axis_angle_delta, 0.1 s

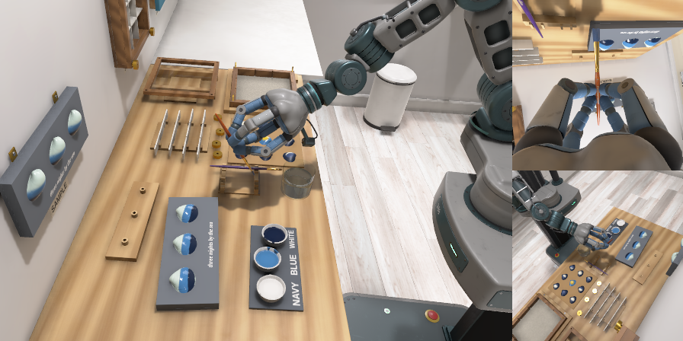R 614 -67 166, 80 36 -48, 12 68 72, 12, tips 0 -15 157, 15 0 157, 0 16 156, -14 0 157. Base. Camera 563 620 670, 1 -77 -64, -99 -7 8

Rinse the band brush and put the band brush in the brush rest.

position: -4.7 -1.8 0.9; rotation: 0.38 -0.44 0.81 8.9; gripper: 0.0; thumb: 0.1 0.6 -0.2; index: -1.2 -0.4 -0.6; middle: 0.3 -0.8 -0.3; ring: 0.8 -0.4 -0.4
